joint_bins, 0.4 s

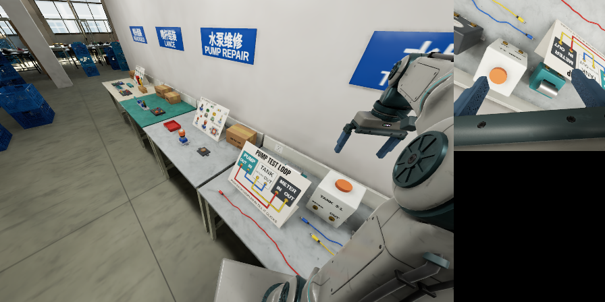R joints 21 5 -2 89 0 86 -23, 450 -161 515, 0 0 -100, 0 100 0, 110. Torso joints 598. Base. Head 12 40. Camera 8 168 820, 75 16 -64, 21 -98 0

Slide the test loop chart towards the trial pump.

128 128 128 128 128 128 128 255 128 151 128 129 128 128
